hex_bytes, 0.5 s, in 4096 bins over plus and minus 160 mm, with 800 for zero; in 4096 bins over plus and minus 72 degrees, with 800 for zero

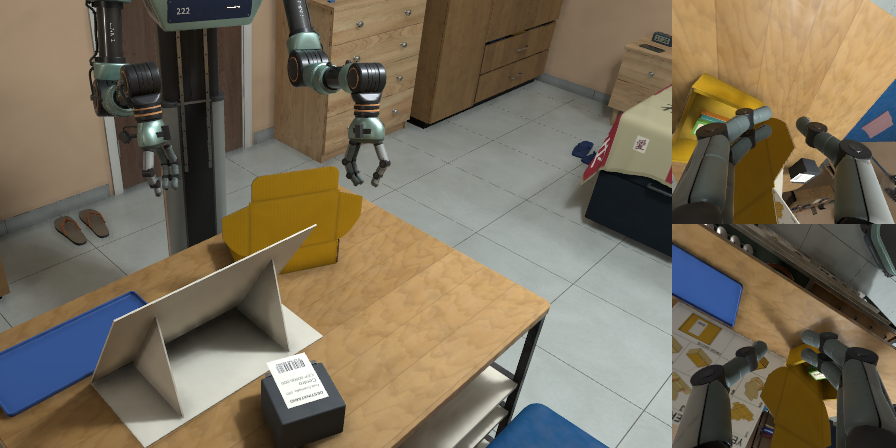R -333 758 1248, 20 93 -29, 24 24 94, 37, tips 0 -27 146, 12 27 147, -12 27 147. L 125 759 1333, 7 94 -34, 83 -25 -50, 26, tips 0 22 146, 12 -21 146, -12 -21 147. Base. Camera 955, 4 56 83, 100 -7 0

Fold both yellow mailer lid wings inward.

4195D697C79D8616B0CE08008168008007DA7FF8007DA7FE73392286986587896CCEA8007F98008008048008007F5800800800800
